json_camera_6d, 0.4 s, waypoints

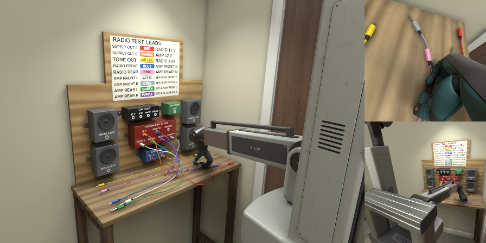R 98 257 1353, -42 85 32, 87 27 42, 6, tips 17 30 104, 18 65 105, 6 36 87, -8 32 78, -18 32 71. Base. Camera 1419, 2 -97 -24
{"arm": {"position": [0.098, 0.257, 1.353], "rotation": [-0.278, -0.450, 0.849, 0.865, 0.267, 0.425], "gripper": 0.006, "thumb": [0.017, 0.030, 0.104], "index": [0.018, 0.065, 0.105], "middle": [0.006, 0.036, 0.087], "ring": [-0.008, 0.032, 0.078], "little": [-0.018, 0.032, 0.071]}, "base": [0.000, 0.000, 0.000]}

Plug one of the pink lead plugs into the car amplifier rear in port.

{"arm": {"position": [0.112, 0.262, 1.337], "rotation": [-0.277, -0.450, 0.849, 0.865, 0.268, 0.424], "gripper": 0.007, "thumb": [0.017, 0.030, 0.105], "index": [0.017, 0.068, 0.106], "middle": [0.006, 0.036, 0.087], "ring": [-0.008, 0.032, 0.078], "little": [-0.018, 0.033, 0.071]}, "base": [0.000, 0.000, 0.000]}
